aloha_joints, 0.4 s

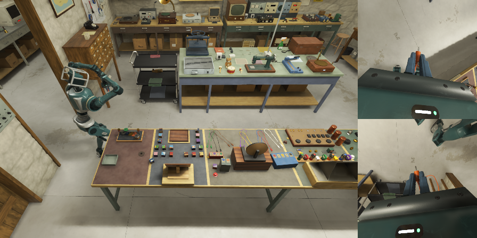R joints 121 37 -90 122 -62 83 -153, 326 -71 1123, 7 16 -98, -85 53 3, 11. L joints 133 42 -107 115 -75 71 73, 443 113 1153, 40 -18 -90, 0 -98 19, 11. Torso joints 393. Base. Camera -605 -1947 2500, 55 45 -71, 62 -78 -2
[2.329, 0.730, -1.868, 2.001, -1.303, 1.242, 1.281, 0.10, 2.121, 0.653, -1.573, 2.126, -1.076, 1.451, -2.667, 0.10, 0.393, 0.000, 0.000, 0.000]

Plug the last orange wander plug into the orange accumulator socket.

[2.328, 0.728, -1.868, 1.998, -1.303, 1.241, 1.279, 0.00, 2.119, 0.653, -1.574, 2.125, -1.077, 1.451, -2.670, 0.00, 0.393, 0.021, -0.002, -0.018]
